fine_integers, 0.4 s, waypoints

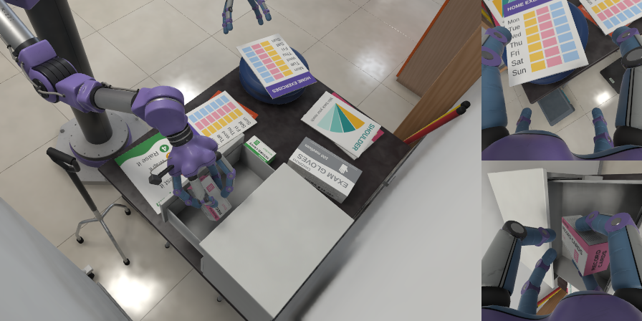R 856 -509 1053, 58 -26 -77, -22 86 -45, 55, tips 0 -27 175, 48 -5 178, -5 48 178, -26 0 174. L 672 325 897, 52 -54 -67, -36 -84 40, 195, tips 0 110 179, 110 0 179, 0 -110 179, -110 0 179. Camera 973 -899 1949, -9 50 -86, 94 33 10
85562,-50901,105262,-4748,24806,-5166,5540,0,-2715,17540,4795,-466,17768,-460,4785,17767,-2628,-1,17435,67193,32523,89728,24595,-2985,8573,19540,0,10979,17881,10987,0,17877,-1,-10986,17877,-10987,-2,17877

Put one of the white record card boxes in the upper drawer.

86254,-52527,100596,-4775,25078,-4915,4046,0,-2678,17485,3956,13,17540,19,3948,17539,-2608,-1,17403,67180,32543,89729,24593,-2985,8573,19540,0,10979,17881,10987,-1,17877,-1,-10987,17877,-10987,-2,17877
